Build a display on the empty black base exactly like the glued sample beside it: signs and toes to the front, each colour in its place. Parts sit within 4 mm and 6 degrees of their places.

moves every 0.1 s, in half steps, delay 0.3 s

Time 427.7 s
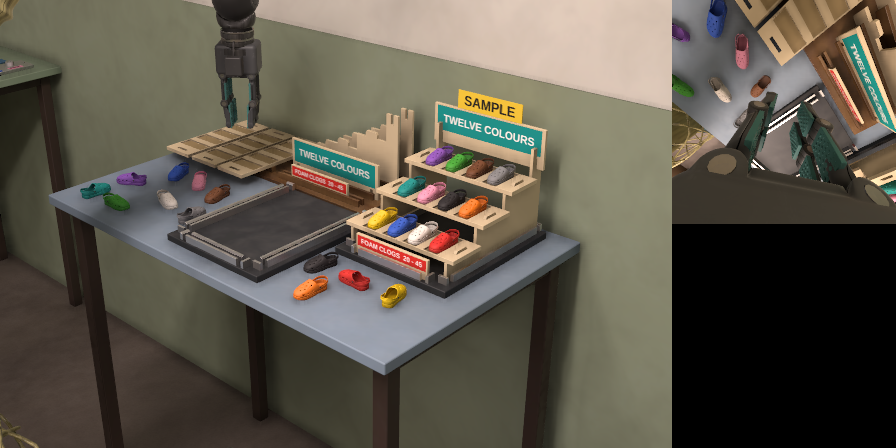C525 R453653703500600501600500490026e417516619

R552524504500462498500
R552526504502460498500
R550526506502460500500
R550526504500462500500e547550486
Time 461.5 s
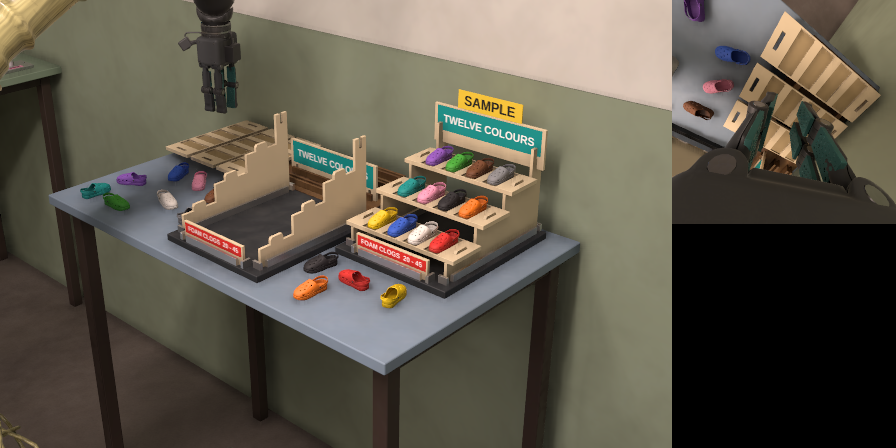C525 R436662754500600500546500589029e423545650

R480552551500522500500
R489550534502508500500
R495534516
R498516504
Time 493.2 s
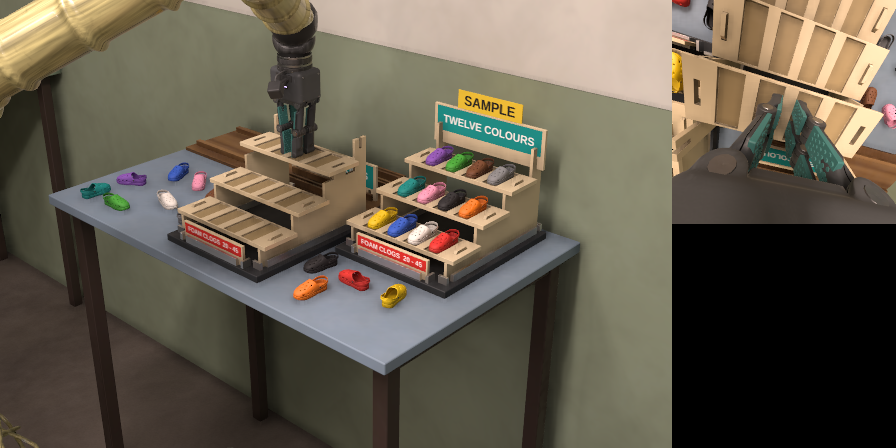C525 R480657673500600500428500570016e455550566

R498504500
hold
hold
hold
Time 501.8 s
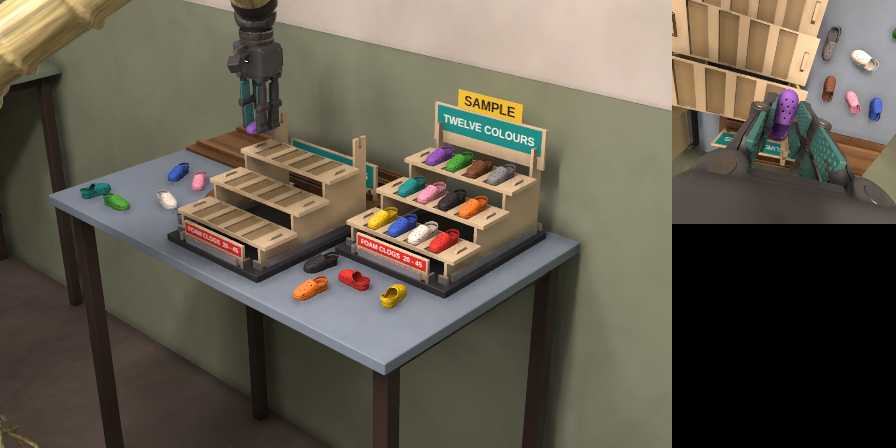C525 R464649685500600501430499571026e451542577

R498504500
hold
R498500502
hold
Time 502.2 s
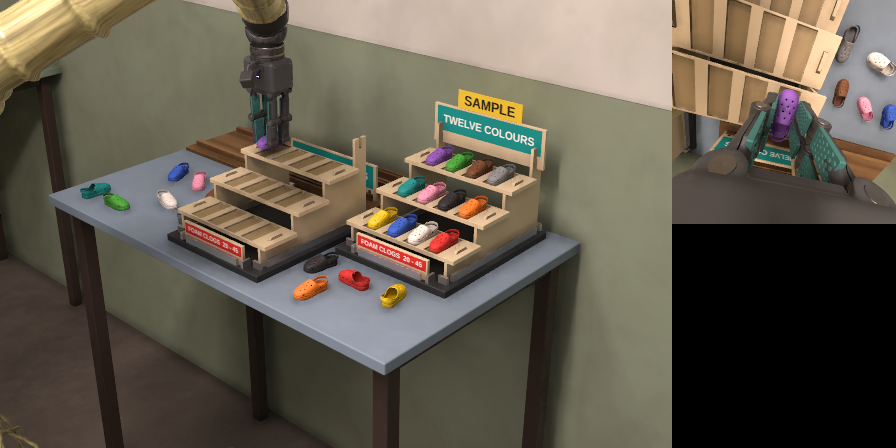C525 R467655684500600501429500570026e453546576

hold
hold
R502504504
R504510506500498500500
R504512506
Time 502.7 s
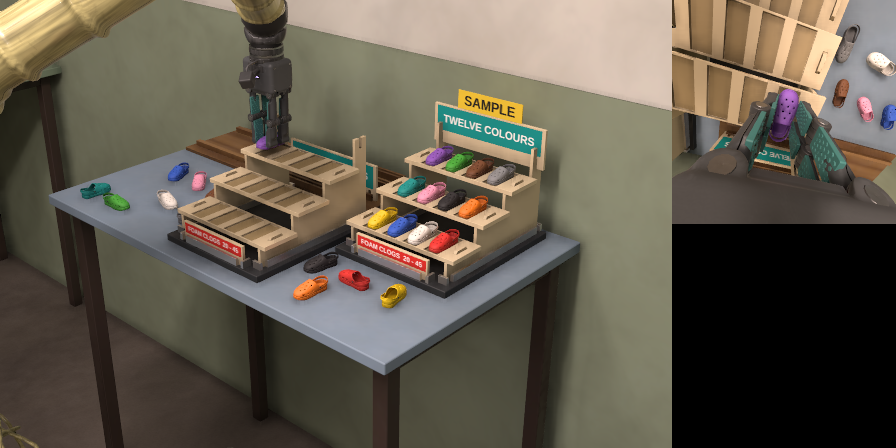C525 R467655684500600501429500570026e453546576

R504512504
R502512502
R500510500500500500507
hold
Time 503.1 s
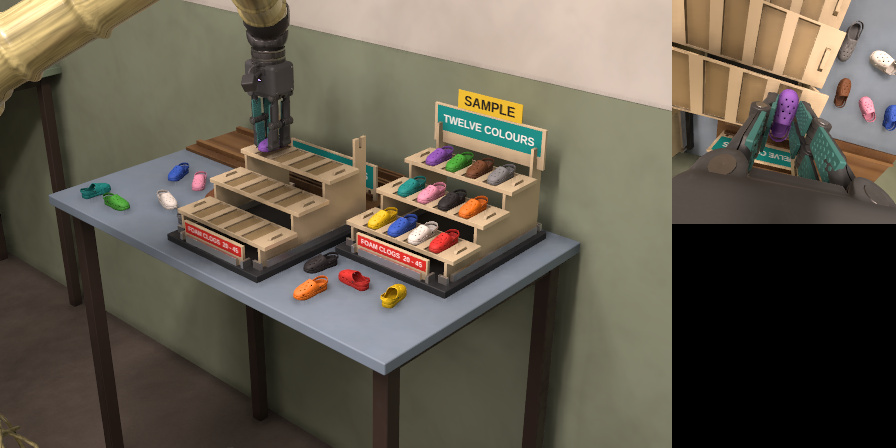C525 R467657685500600500428500570026e454547578

hold
hold
hold
hold
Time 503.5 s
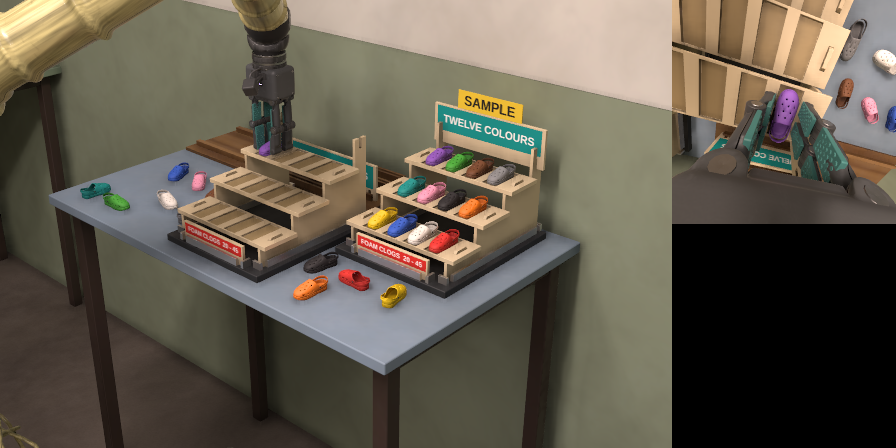C525 R468659685500600500428500569033e454548578

R498486500
R496472502
R480454503500508498500
R462448505500516500500
R442464506500526500500e478466501
R432488507500534500504e479468513
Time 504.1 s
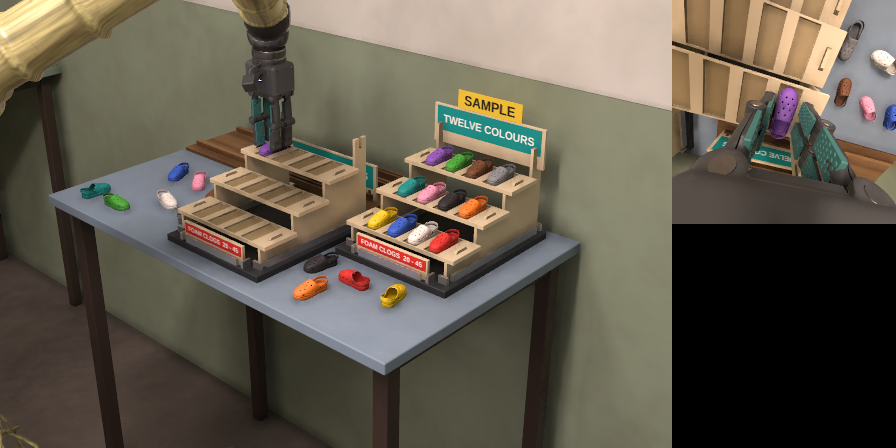C525 R467656685500600501428500569033e453547578

R426502509500538500500e477466523
R426508509500538500508
R426512507500538500500
R428514507500538502504
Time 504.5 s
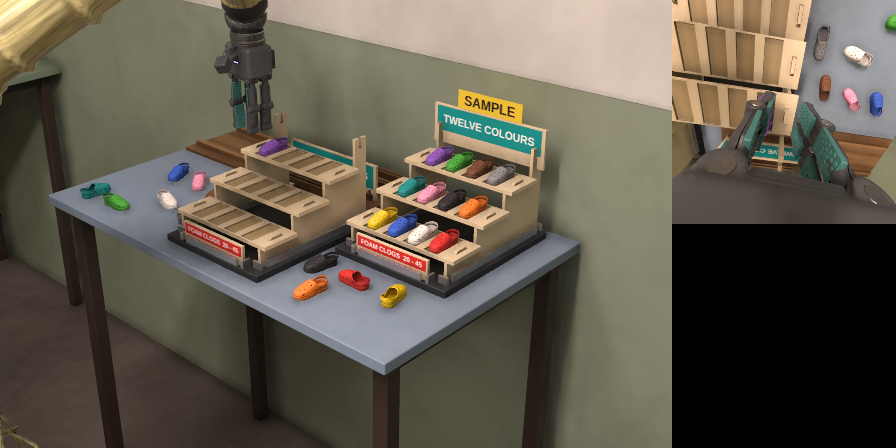C525 R456649686501600501442500581033e449539578

R428516509500538502500
R428518509500538500503
R428520507500538500500
R428520507500538500500
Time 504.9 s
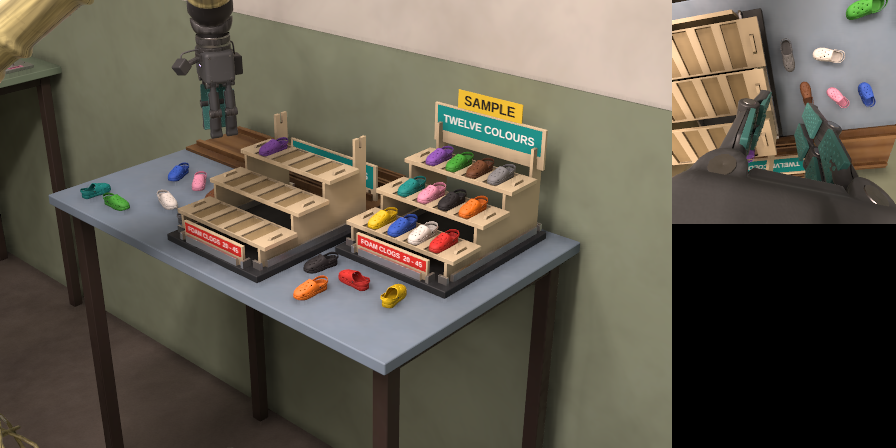C525 R441652688501600501467500595045e443531585

R430522507500538502500e464474549
R430522507500538502500e462476551
R430522509500538500500e456474554
R430524507500538500500e450474560
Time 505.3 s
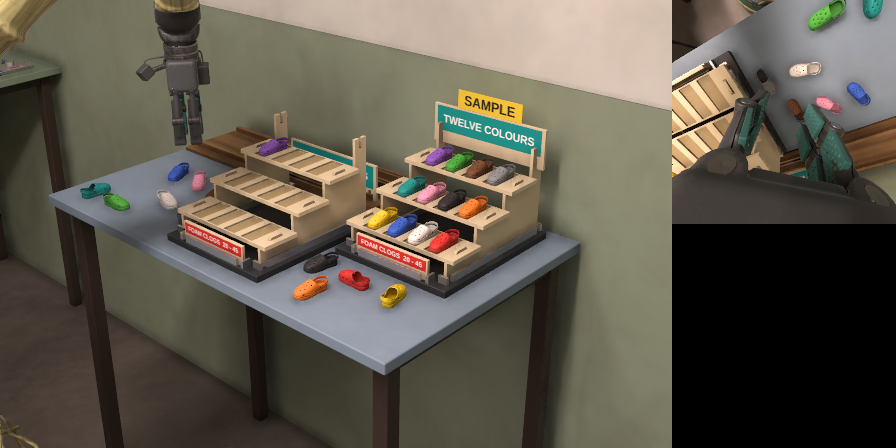C525 R425656690501600501496499600048e434524596

R430526507500538500500
R432530507500538500500
R434532507502538500500
R434534507502536500500
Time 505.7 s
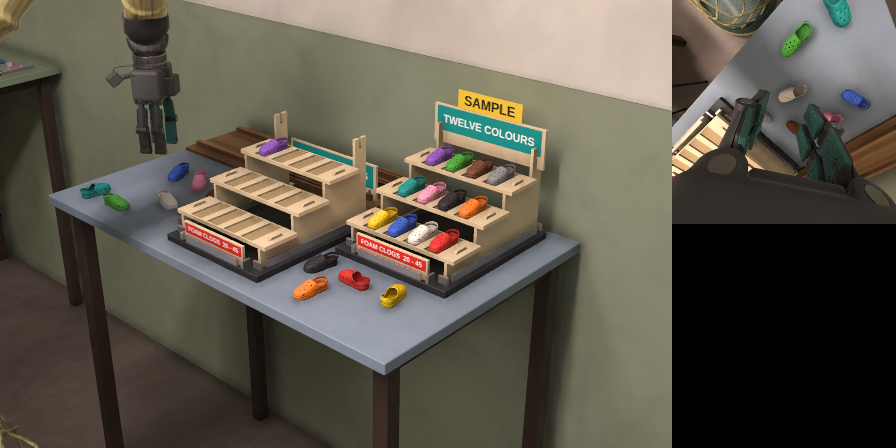C525 R410661692501600500524499597048e424518609

R438540508500536502500
R442548506500534502500
R458554504500522500500
R476552503500510500500
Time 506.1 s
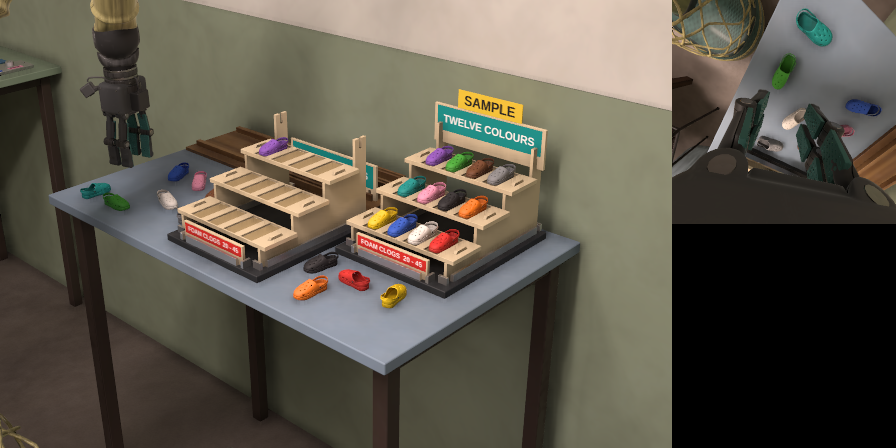C525 R395668693501600501550499586048e410513624

R490536502
R498518500
hold
hold
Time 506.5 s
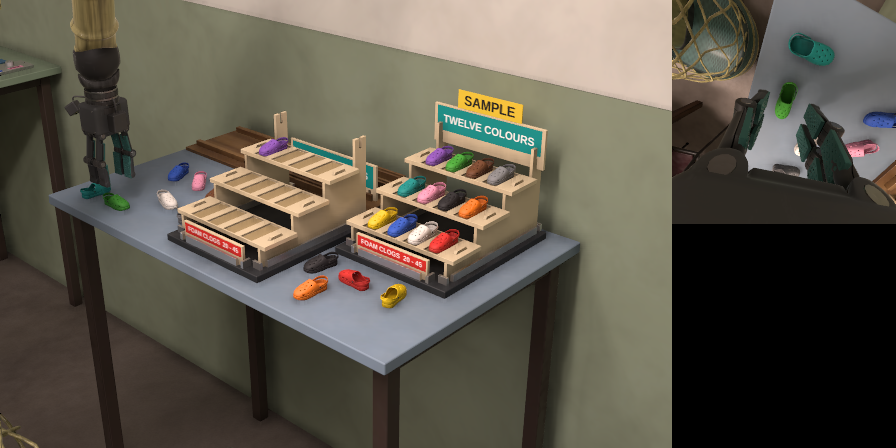C525 R386679695501600500565499576048e399515640

hold
hold
hold
hold
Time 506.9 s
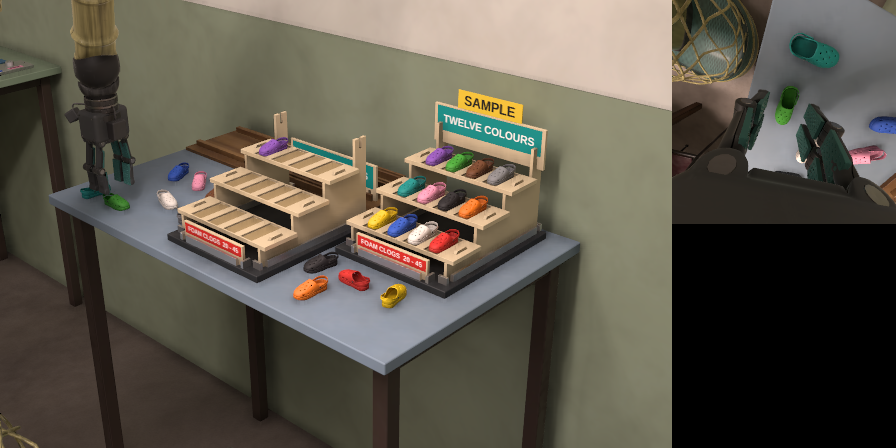C525 R386681695501600500565499576048e398517642

R504510500
R506522502
R504534502
R502540502
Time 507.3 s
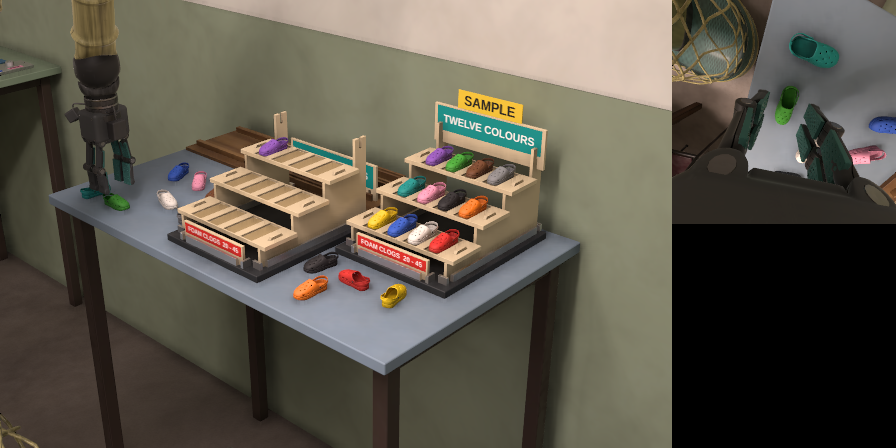C525 R386681695501600500565499576048e398517642

R500532500
R500518500
R500506500
hold
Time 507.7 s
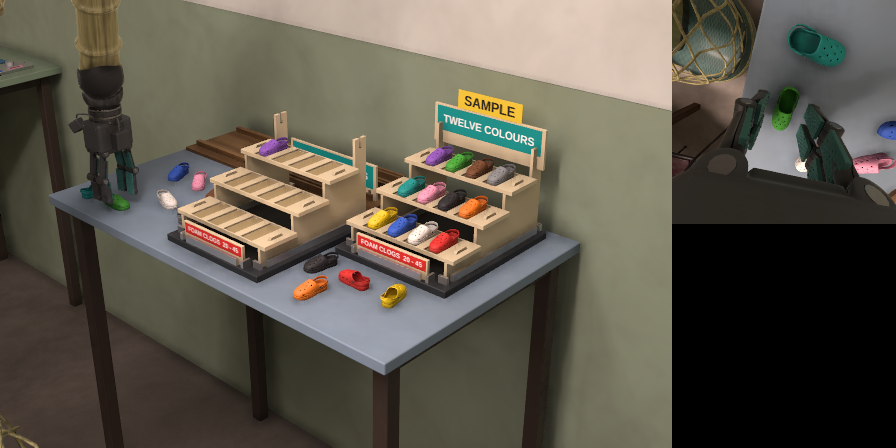C525 R387688695501600500565500576048e398521648

hold
R500500500500500500475
hold
hold
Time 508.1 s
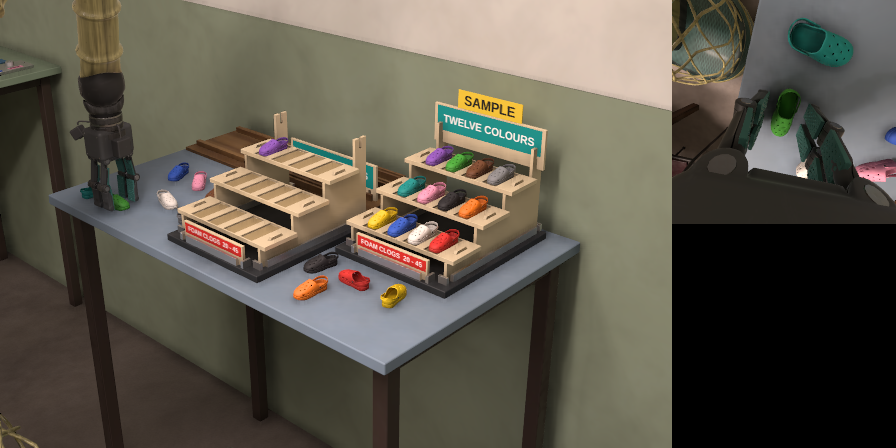C525 R387691695501600500565499576048e397522650

hold
hold
hold
R500498500500500500497
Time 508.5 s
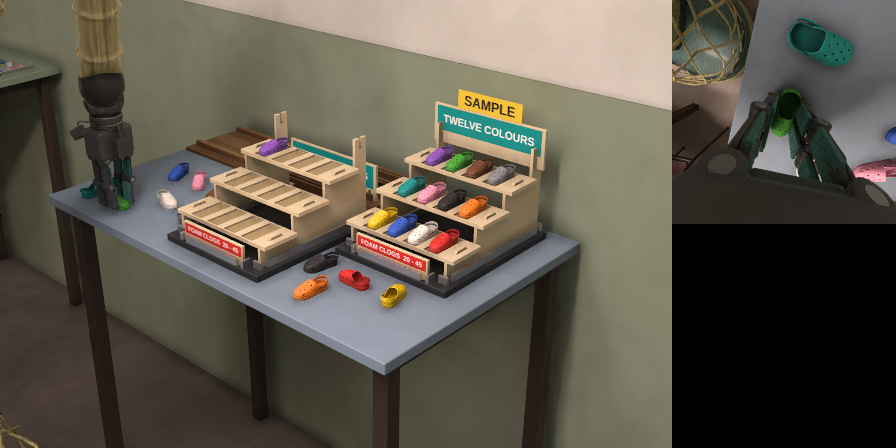C525 R387691695501600500565499576026e397522650

hold
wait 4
R500486500
R506472498500502500500
R520454495500512500500
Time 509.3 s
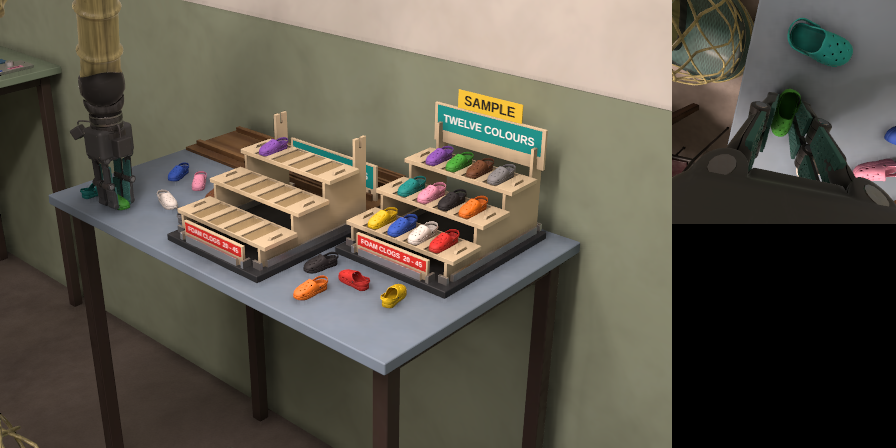C525 R387690695501600500565499576026e397522650

R536444491500522500500
R550444490500530500500e531472431
R557450488500536500500
R561454486500538500500
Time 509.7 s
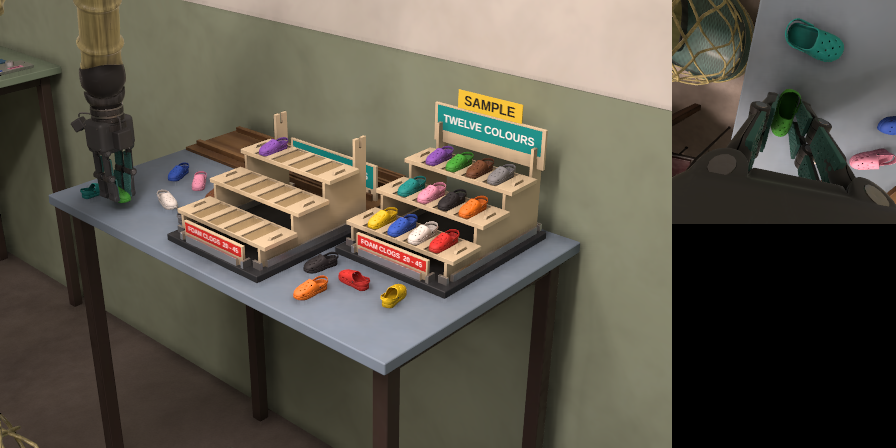C525 R389685695501600500567499574026e399519644

R563456486500538500500
R565460487500538500500
R566460489500538500500
R567462487500538500500
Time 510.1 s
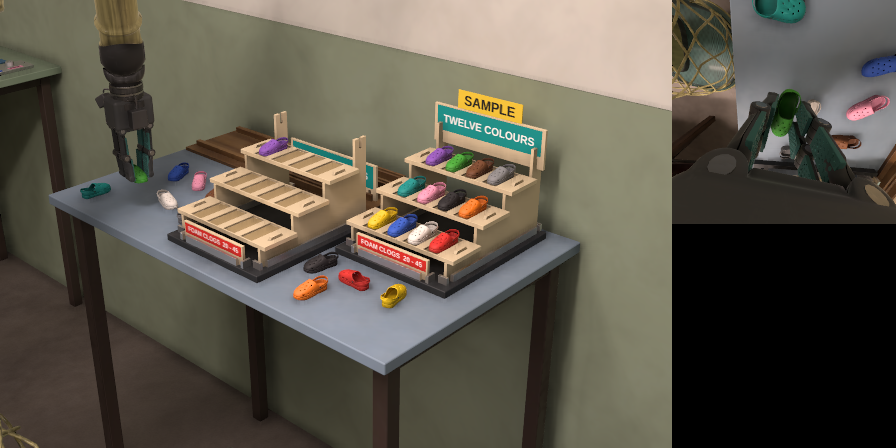C525 R401673692501600501584499555026e404513630

R567462487500538498500
R567464487498538498500
R567466487498538500500
R569466487500538500500
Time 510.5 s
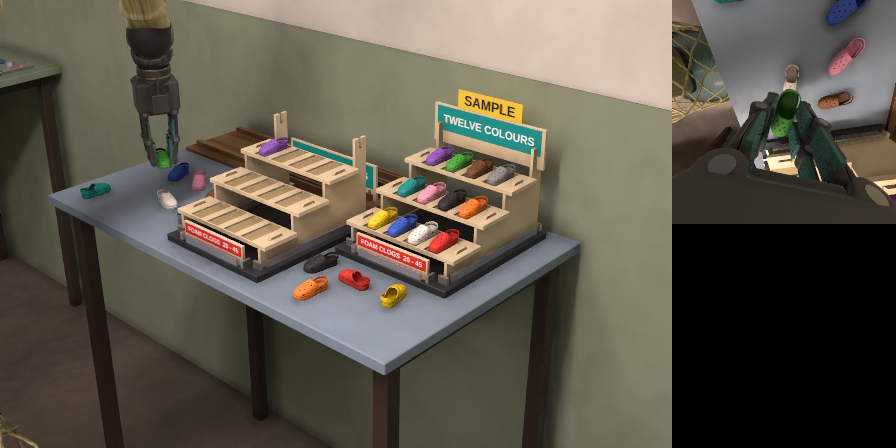C525 R415665689500600501596500529026e408509619

R569468485500538498500
R569466485500538498500
R567468487500536500500e507496476
R571470487500538500500e509498478
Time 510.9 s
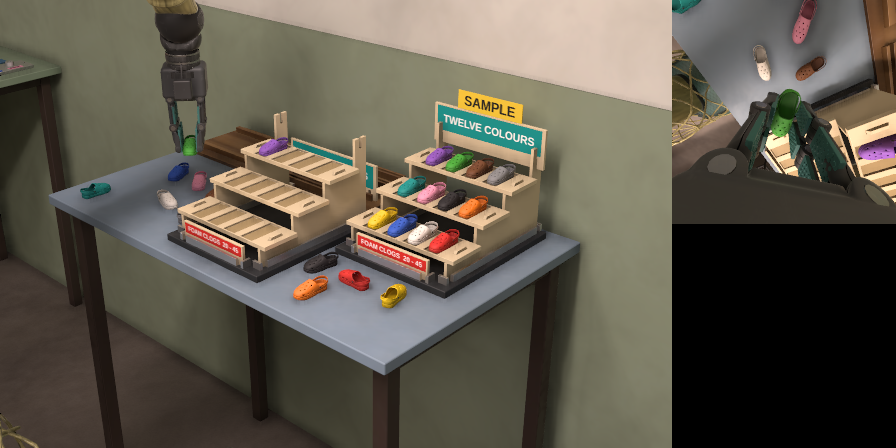C525 R429657686500600501600500501026e408507612

R573472485500538498500
R569474485500538498500
R569476487500538500500
R573480487500538500500
